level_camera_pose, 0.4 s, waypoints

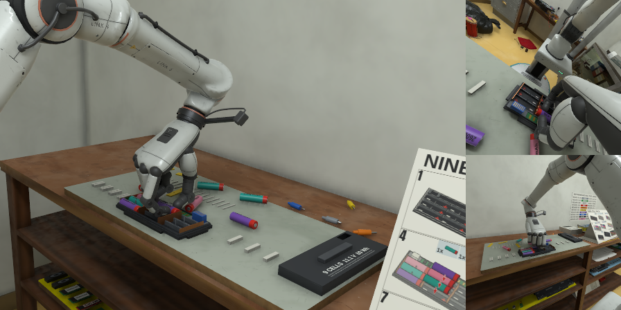R -112 412 967, 4 100 5, -71 7 -70, 3, tips 25 49 154, 26 82 156, 9 64 89, -14 60 80, -31 59 73. Base. Camera 437, 1 28 96, 100 -5 0
R472603492504600505429507430003t500500500i500500500m500500500r500500500l500500500 B500500500

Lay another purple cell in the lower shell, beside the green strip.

R472603492505600505429507430006t500498500i500502500l501500500
